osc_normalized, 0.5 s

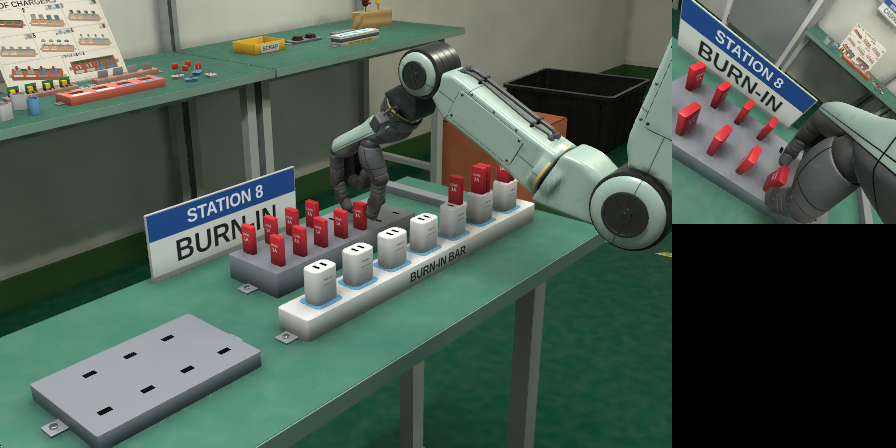R 606 -133 79, 0 0 -100, 95 -32 0, 18, tips 20 30 149, 21 82 150, 8 52 89, -13 48 79. Camera 119 976 540, 40 -84 -38, -91 -42 -3

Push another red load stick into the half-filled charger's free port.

[0.000, -0.002, -0.035, 0.000, 0.000, 0.000, 0.68, 0.000, 0.000, 0.000, 0.000, 0.000, 0.000, 0.000, 0.000, 0.000, 0.000, 0.000, 0.000]
